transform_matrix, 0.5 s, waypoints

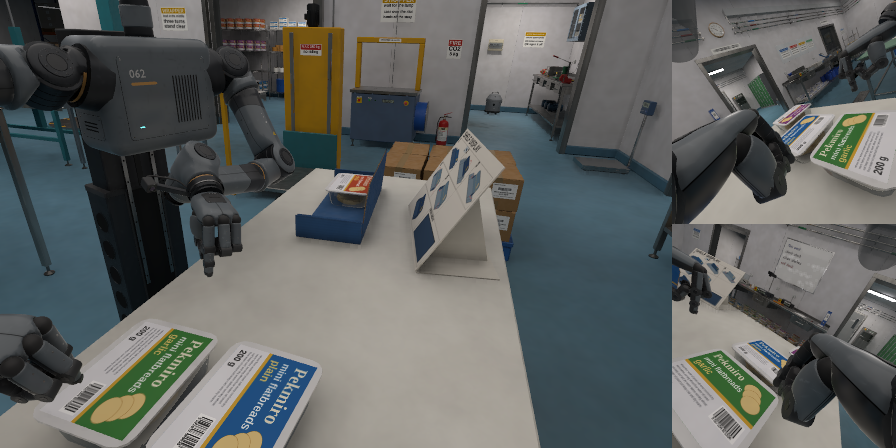R 565 -460 137, 15 40 -91, 78 52 35, 0, tips 24 44 81, 24 47 124, 6 44 75, -13 41 67. L 502 -210 138, 32 -31 -90, -88 25 -40, 0, tips 24 -44 81, 23 -47 124, 6 -44 75, -13 -40 67. Base. Camera 979 -556 476, -51 76 -42, 82 57 3
right matrix: -0.613 0.777 0.147 0.565 0.755 0.521 0.398 -0.460 0.232 0.354 -0.906 0.137; gripper: 0.000; thumb: 0.024 0.044 0.081; index: 0.024 0.047 0.124; middle: 0.006 0.044 0.075; ring: -0.013 0.041 0.067
left matrix: -0.344 -0.882 0.321 0.502 -0.919 0.246 -0.308 -0.210 0.193 -0.401 -0.895 0.138; gripper: 0.000; thumb: 0.024 -0.044 0.081; index: 0.023 -0.047 0.124; middle: 0.006 -0.044 0.075; ring: -0.013 -0.040 0.067
base: 0.000 0.000 0.000

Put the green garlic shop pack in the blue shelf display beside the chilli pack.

right matrix: -0.616 0.770 0.165 0.569 0.745 0.501 0.441 -0.495 0.256 0.395 -0.882 0.125; thumb: 0.024 0.045 0.081; index: 0.023 0.047 0.124; ring: -0.013 0.040 0.067
left matrix: -0.316 -0.875 0.368 0.499 -0.921 0.190 -0.341 -0.252 0.228 -0.446 -0.865 0.127; thumb: 0.024 -0.044 0.080; index: 0.024 -0.047 0.124
base: 0.000 0.000 -0.001
